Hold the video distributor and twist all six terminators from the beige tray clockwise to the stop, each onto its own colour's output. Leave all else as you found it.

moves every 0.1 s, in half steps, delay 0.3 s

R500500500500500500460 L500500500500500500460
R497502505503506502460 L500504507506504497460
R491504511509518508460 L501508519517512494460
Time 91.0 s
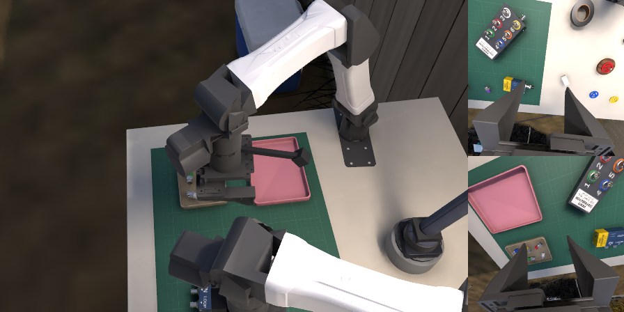C556 R511698367502600501505501400075 L520687302501600500504500400075

R481512528519536515475 L501524547533524487475
R469520549526554527500 L499544578552534482500
R458524564528564535500 L497560597564540481500
R451526573529568542500 L497564605570540483500
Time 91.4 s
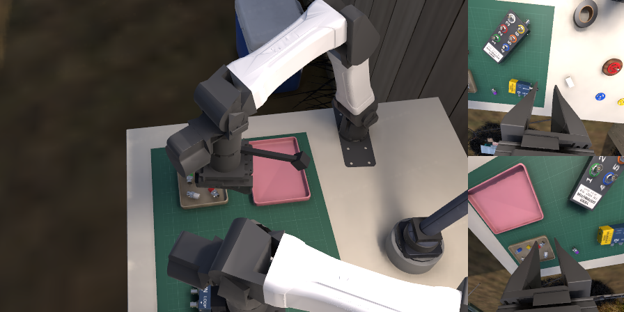C556 R510699369499600506496506400023 L520688305504600508498508400023

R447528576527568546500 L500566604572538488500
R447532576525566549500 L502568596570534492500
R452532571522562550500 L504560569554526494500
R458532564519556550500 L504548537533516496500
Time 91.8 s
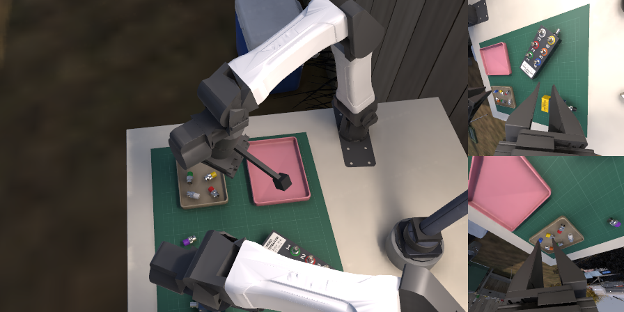C556 R500705383481593533446518418023 L519700327524582551474556421023

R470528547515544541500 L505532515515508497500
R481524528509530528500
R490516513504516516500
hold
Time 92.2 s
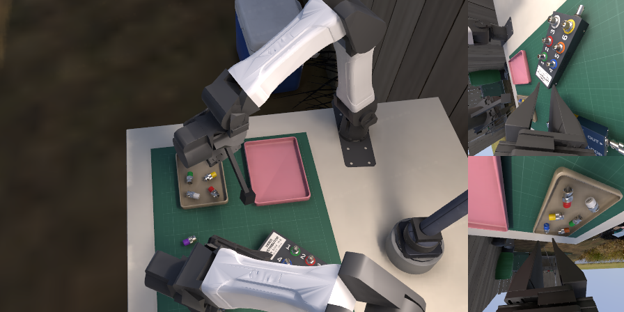C556 R492711395471580552418507444023 L519709336533566567467575442023

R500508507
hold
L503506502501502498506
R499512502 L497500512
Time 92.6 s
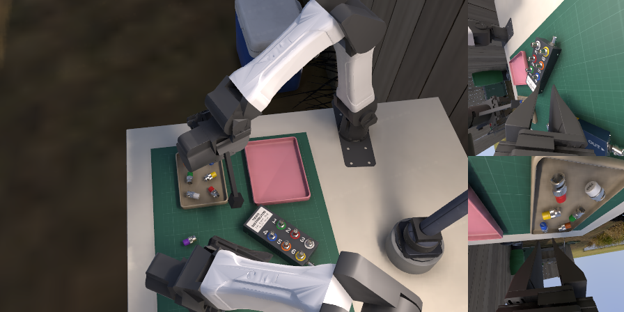C556 R491713397468576557412500452023 L520710336533565568467576443023

R498520503 L487488530
R500528504 L469482561
R500534504 L454486591503500499500
R498534503 L457504586
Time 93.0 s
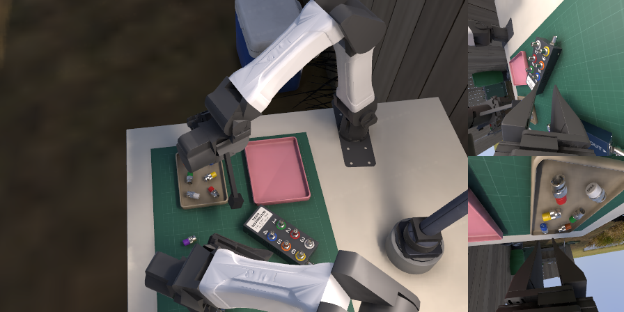C556 R491714397469576557412500452023 L519710338534565568468576444029

R499530502 L475524555
R499520502 L491526523
L499516509
L499504506
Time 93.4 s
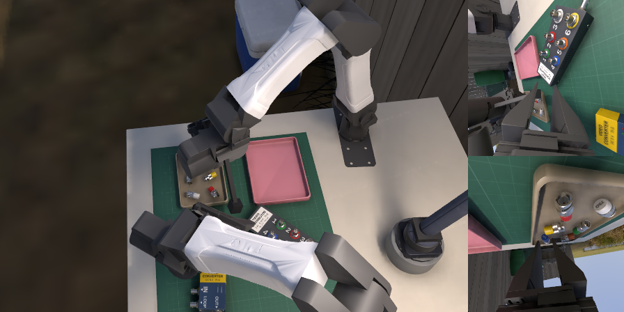C556 R490721397468576557412500452023 L511710353534564569467576445029

R501504503
R501504503501500498486
hold
hold
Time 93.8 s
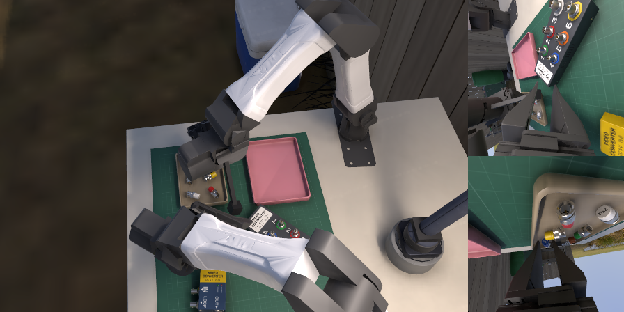C556 R490721398469576557412500452023 L511711354534564568468576444029

hold
R499506502500500500495
R501506503500500500495
hold
hold
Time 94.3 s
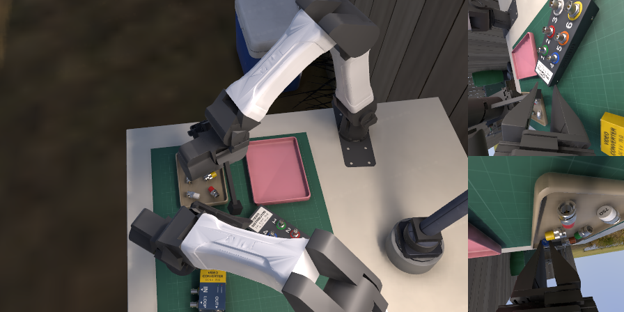C556 R490721398469576558412500452012 L511711354534564568468576444029

hold
R501504503
hold
hold
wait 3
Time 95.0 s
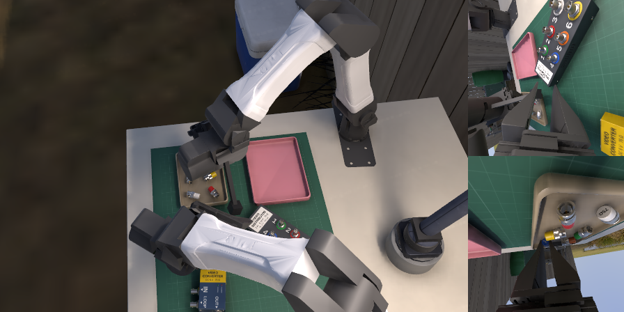C556 R490721398469576558412500452012 L511711354534564568468576444029

hold
hold
hold
hold
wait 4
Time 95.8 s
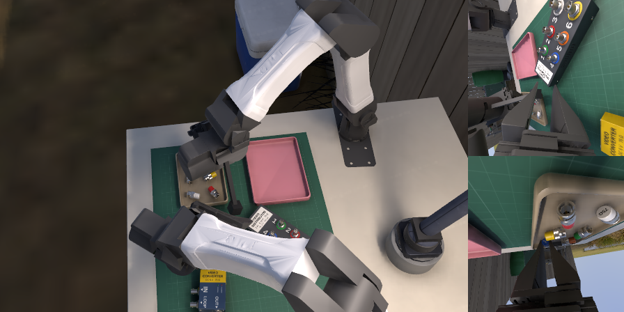C556 R490721398469576557412500452012 L511711354534564568468576444029

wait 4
R503484502499490502500 L501516510
R506464501499476502500 L504530514502500501500
R513450494503450495500 L506536513
R519448479509424484500 L505532507
R529456466518410476500 L504524505
R533464459525406473500 L503520502
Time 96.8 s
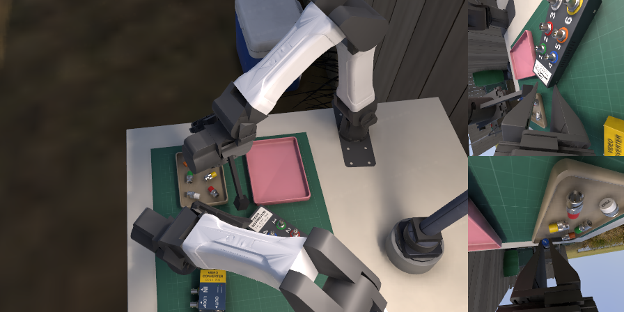C556 R491717398462576554418500443012 L511714356533564569467577445029

R535474456530408471500 L503526495495500501500
R536476454535410472500 L499534490490500501500
R536478449538410474500 L501532491490500501500
R533474447537410475500 L502532492
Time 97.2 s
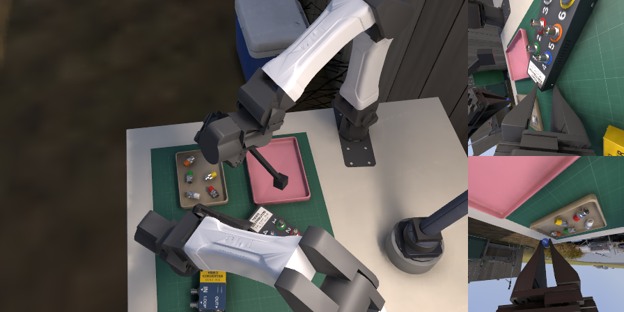C556 R497709391448578536467521408012 L511718356533564569466576445029

R531476446539412476500
R533480447542412476500
R534486446545412475500
R536490447546412476500
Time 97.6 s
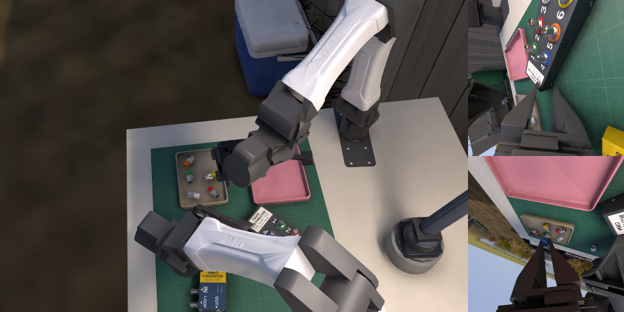C556 R504705381445580523530545416012 L511718356533565569466576445029

R534490446546414476500
R532492445548414477500
R529494445548414477500
R530496448549414475500
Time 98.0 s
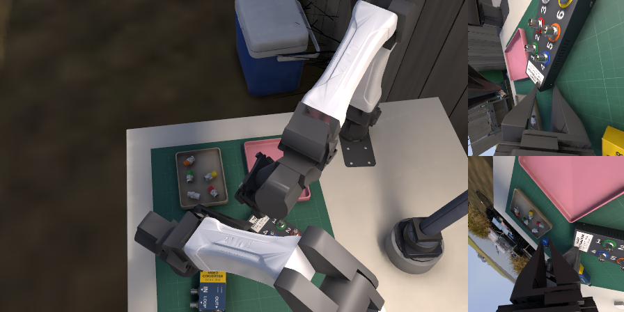C556 R511703371447583515576555466012 L511718356533565569466576445029

R529498450550416473500
R525500452552418474500
R521506456550422473500
R517512463547432474500
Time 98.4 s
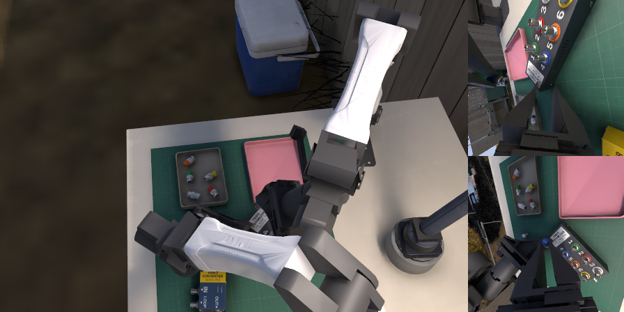C556 R516701360453587513585541532012 L511718356533565569466576445029

R511516474537452480500
R506518482523470488500
R502512492511486493500
hold
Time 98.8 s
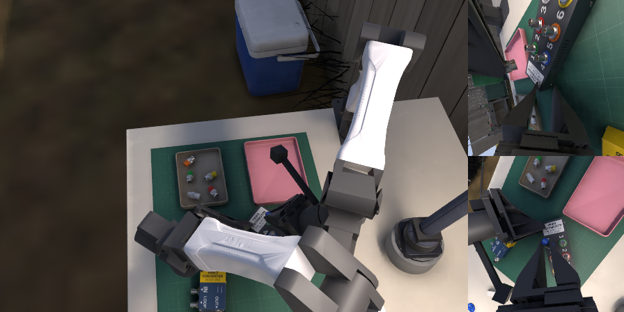C556 R520703352460589521561509578012 L511718356533565569466576445029

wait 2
L500536488489502503486
L500540488486502504500
L499542486484500504500
L499546486
L499546486485502505500
hold
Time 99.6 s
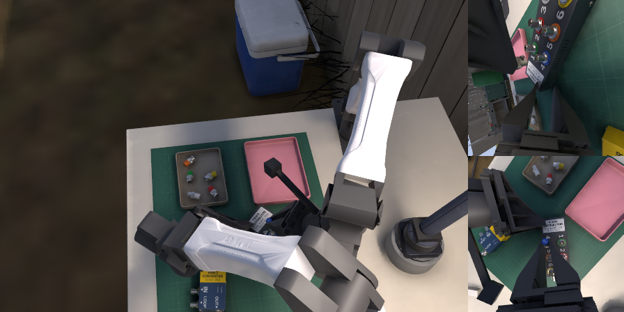C556 R520704351462589524555501584012 L511719356533565568466576444029

L498554480480502507497
hold
hold
hold
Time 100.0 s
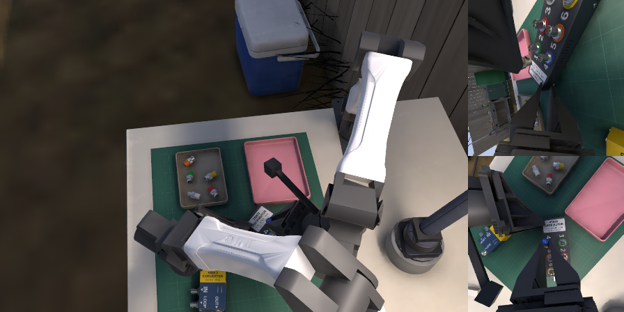C556 R520704351462589524555501584012 L511717357534563569467577446014

R501508498504498500500
R501514498506496501500
R500516500
R501516503
R503520499501500498500
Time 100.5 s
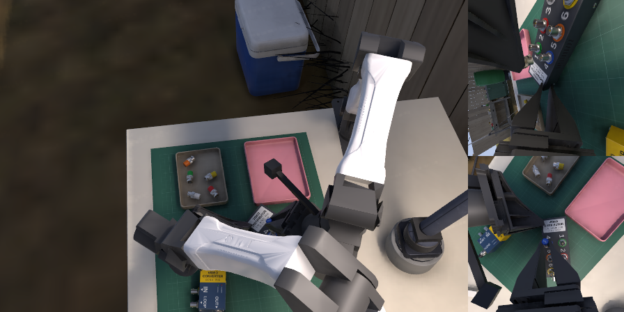C556 R520706351461589525554500584012 L511717357534564569467577445014

R506522497500500496500
R513522489497500494500
R521520484495498493500
R525524480494498490500
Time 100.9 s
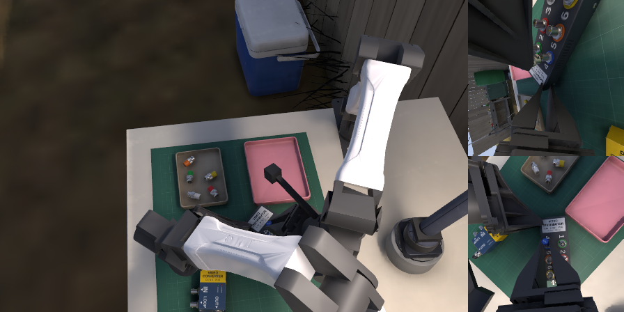C556 R521709351462589525554499584012 L511717357534564569467577445014

R526526478495498493500
R525526480502498504500
R522528483510500515500
R519526488515502522500
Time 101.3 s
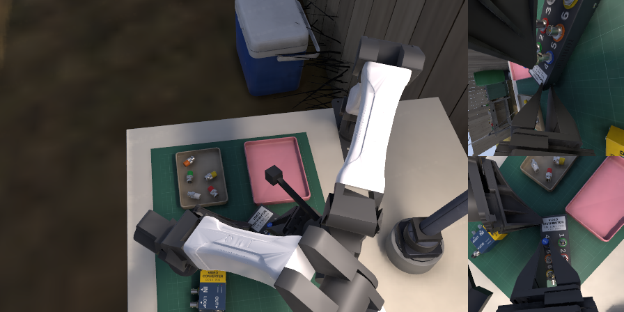C556 R521709350462589525554499584012 L511717357534564569467577445013

R514524492515502522500
R507516495510502515500
R503510499504502505500
R503510499501502498500
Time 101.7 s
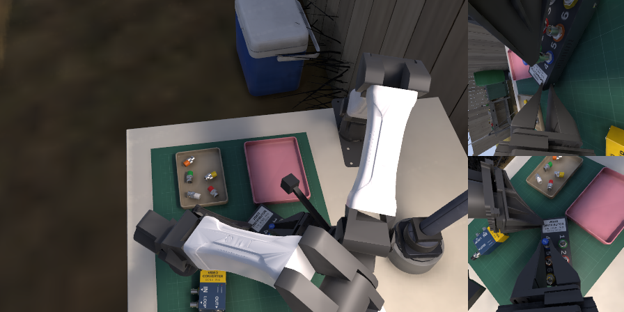C556 R522709350446577535553499585012 L511717357534564569467577445013

hold
R503510499
hold
R505510499499500497511
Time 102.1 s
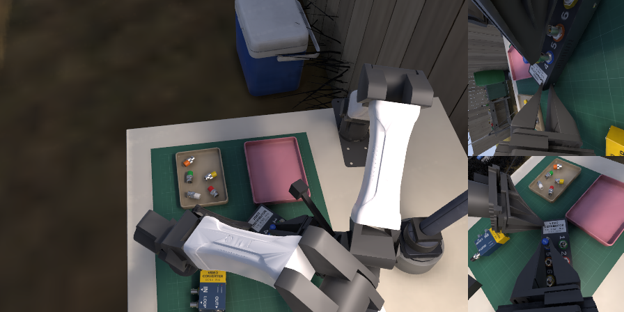C556 R522709350442572538553498585012 L511717357534564569467577445013

hold
hold
hold
R503506499499502497500
R503490499494502499500
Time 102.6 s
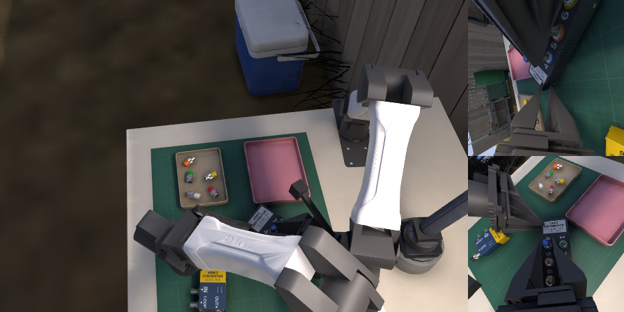C556 R522709350442572538553499585023 L511717357534564569467577445013

R504470498487504499500
R503464495459518499500
R501466494429532498500
R500474496414544497500
R501482498414548492500
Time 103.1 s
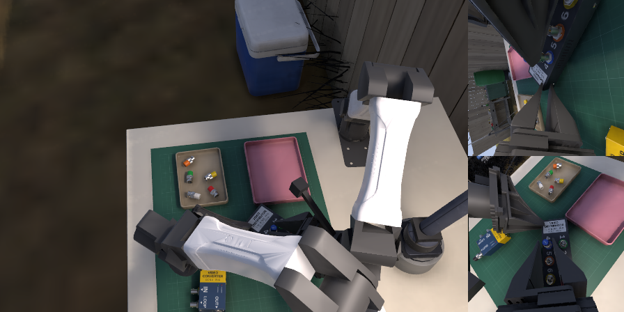C556 R522707350443573536555501584023 L511717357534564569467577445013

R502490497416550486500
R501492498418552482500
R499494497419554476500
R499494497422554471500
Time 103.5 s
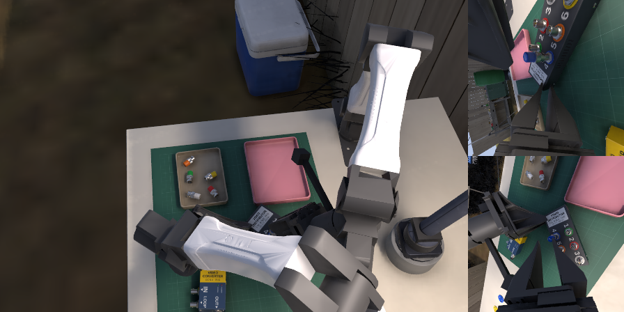C556 R522702349450586508574538555023 L511717357534564569467577445013

R499498497426556464500
R501504498434556457500
R501522498454550452500
R502538501471540453500
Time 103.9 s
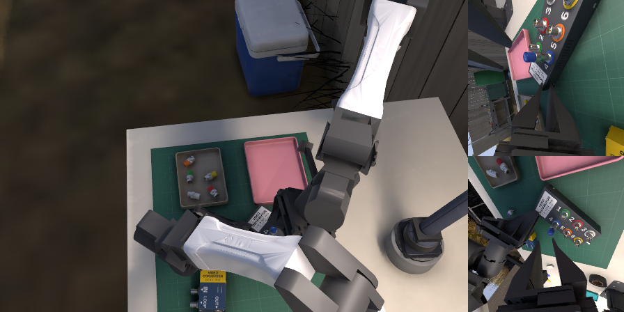C556 R522701349462588471592538494023 L511717357534564569467577445013

R502544501485524470500
R500544500494512487500
R500530500
R500516500
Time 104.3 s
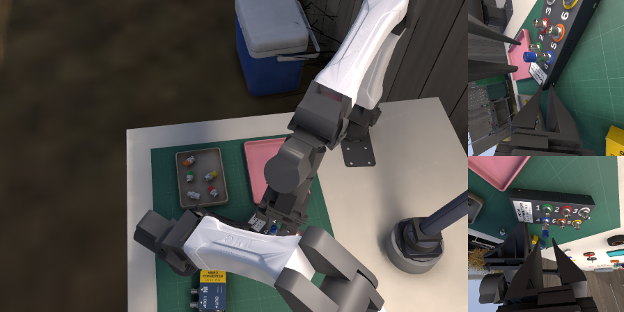C556 R522705348476587456591505460023 L511717357534564569467577445014

hold
hold
R502504501501500498487
hold
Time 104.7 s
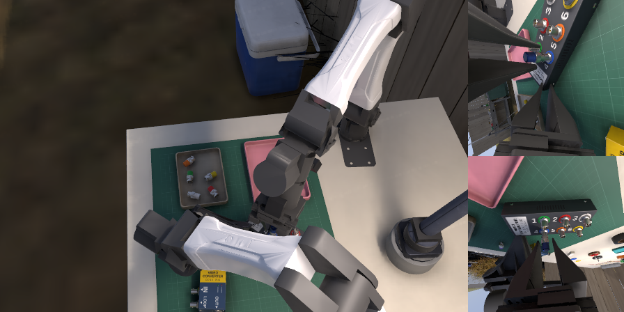C556 R522710348478586455589500455023 L511717357534564569467577445014

R499504502
hold
hold
R502504501501500498497
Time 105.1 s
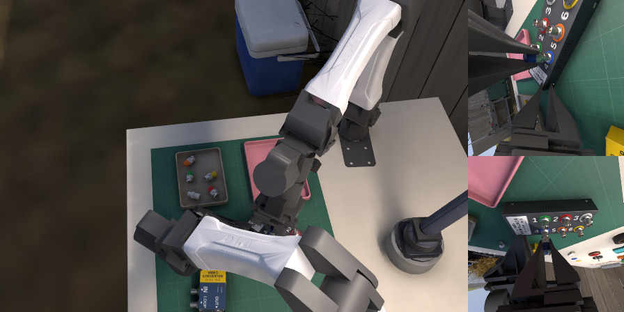C556 R522710348478586455589500455013 L511717357534564569467577445013

R502504501501494498506
R503504499499468497500
R503504499499438497500
R503504499499420497500
R503504502499416497500
R504510505501414498500
R505516507502424497500
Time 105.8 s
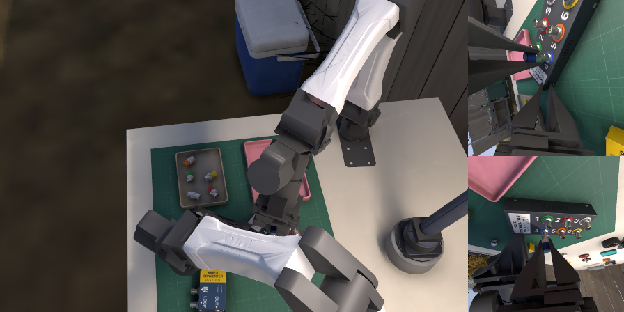C556 R522710348488586451597499474013 L511717357534564569467577445013

R506518510504464498500
R505522512506504497500
R504522514509526496500
R503520515509534496500
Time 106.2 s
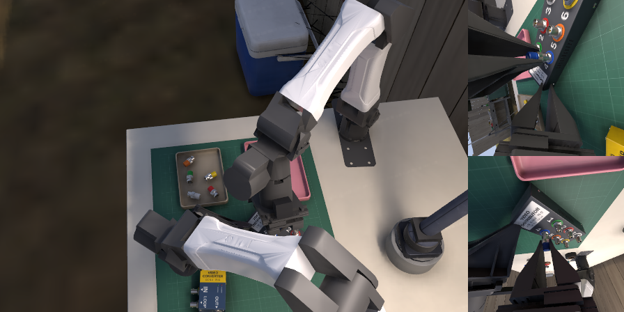C556 R522711348517586451595499531013 L511717357534564569467577445013

R503520515508536498500
R503520515510538499500
R504520516511542497500
R504520516511550497500
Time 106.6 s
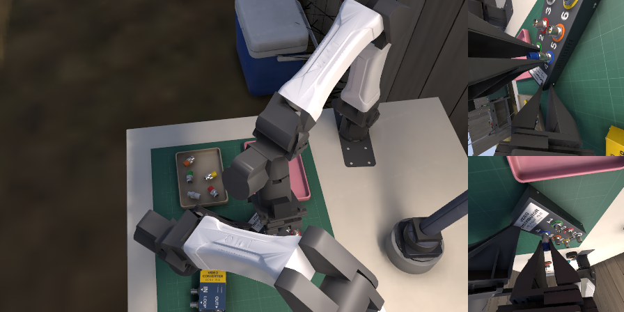C556 R523711348513586450598498521013 L511717357534564569467577445013

R506522517513566498500
R507524520514580496500
R507524520514590496500
R510524519514592496500
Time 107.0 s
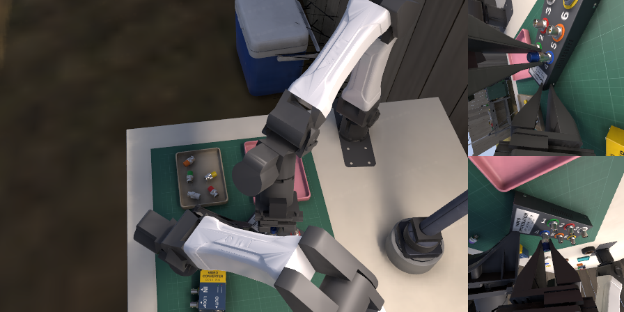C556 R522711348498586449600497493013 L511717357534564569467577445013

R510524519512592495500
R510522519512590495500
R511522518512588495500
R512520516512590495500
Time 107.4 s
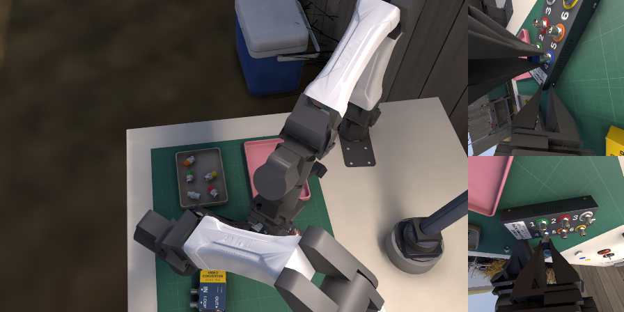C556 R522712348471587460579498439013 L511717357534564569467577445013

R510520515510582494500
R511520513508572493500
R512518511508562493500
R511516509506550494500
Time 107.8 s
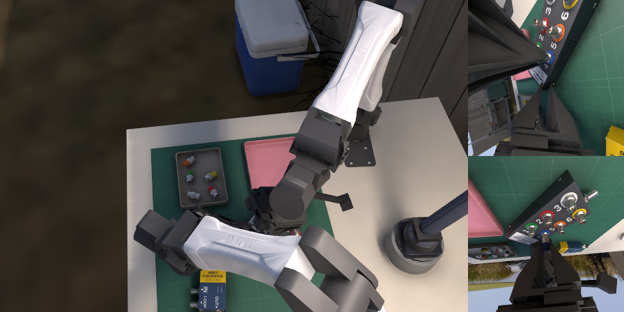C556 R522712349453587489521499402013 L511717357534564569467577445013

R507508504504530498500
R503498502501514498500
R502496501
hold
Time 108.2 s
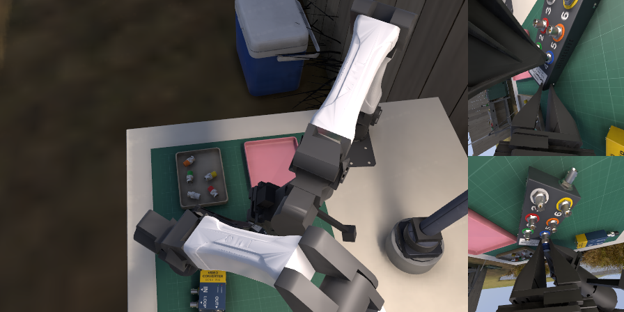C556 R522712350452588508484500401013 L511717357534564569467577445013

R504498498501500498500
hold
hold
R503498499501502498510
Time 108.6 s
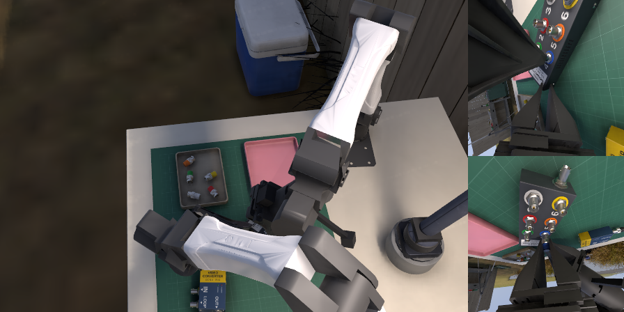C556 R521712350453588510481501402013 L511717357534564569467577445013

hold
hold
hold
R502488501
R502468501
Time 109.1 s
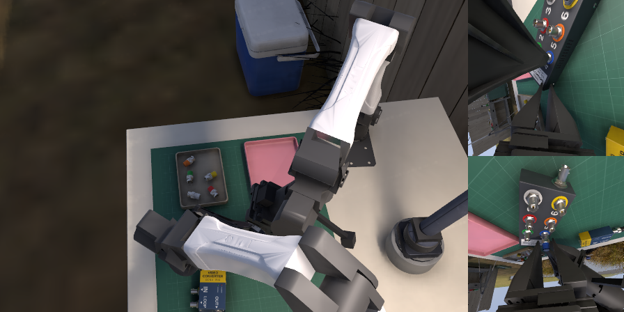C556 R522712350453588510480501402023 L511717357534564569467577445013

R499454497484498507500
R495450497457494522500
R485454505441488535500
R473468519441482542500
R456486537454476547500
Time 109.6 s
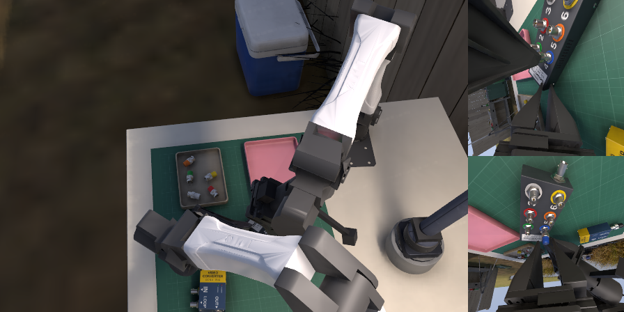C556 R521706350450587504481494402023 L511717357534564569467577445014

R439498557472472553500
R426504575497470554500
R418508589521470551500
R412514597542470538500
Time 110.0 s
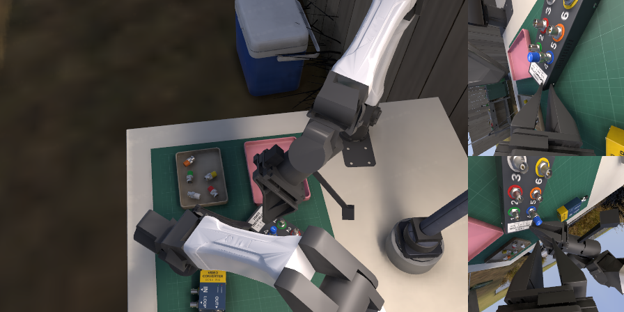C556 R516700353432567471498458409023 L511717357534564569467577445013

R410522603559472522500
R415530599568470502500
R421534593572468479500
R430532582566466457500
